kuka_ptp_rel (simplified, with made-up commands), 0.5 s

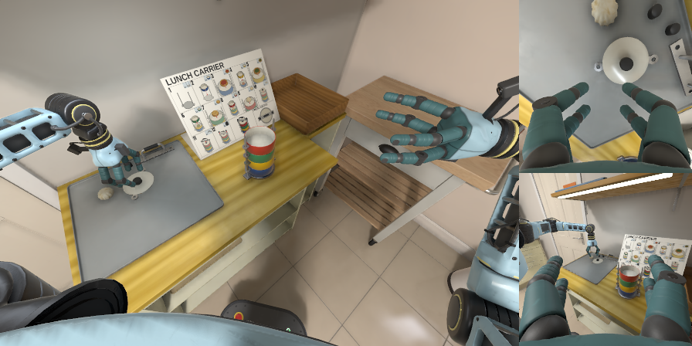R joints 25 26 11 113 -69 88 -127, 440 -154 354, 12 99 -7, 99 -13 -3, 112, tips 19 -66 131, 19 66 131, -19 66 131, -19 -66 131. L joints 77 90 -83 103 -91 84 25, 399 472 104, 0 -1 -100, 98 22 0, 44, tips 19 30 131, 19 -30 131, -19 -30 131, -19 30 131. Torso joints 731. Base. Camera 127 16 565, 61 12 -78, 20 -98 0

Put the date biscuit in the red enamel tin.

R: PTP_REL {A1 0.01, A2 0.00, A3 -0.01, A4 -0.05, A5 0.00, A6 0.01, A7 -0.03}
L: PTP_REL {A1 -5.17, A2 0.75, A3 -2.41, A4 -14.87, A5 3.17, A6 -7.26, A7 -16.50}
L: GRIP(44.1)
